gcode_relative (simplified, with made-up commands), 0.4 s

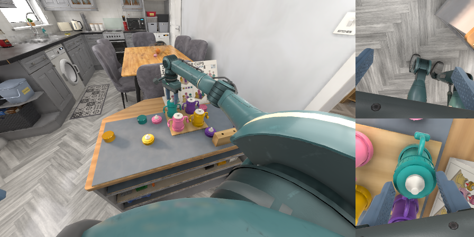R 591 -399 133, -1 0 -100, 100 6 -1, 58. L 419 279 199, -1 1 -100, 11 -99 -1, 110. Base. Head -38 41. Camera 95 -52 513, 59 -47 -66, -62 -78 0

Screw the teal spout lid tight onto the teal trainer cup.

T1 G91 G1 X-0.1 Y0.0 Z-4.3 A0.0 B0.1 C2.6 S36.2
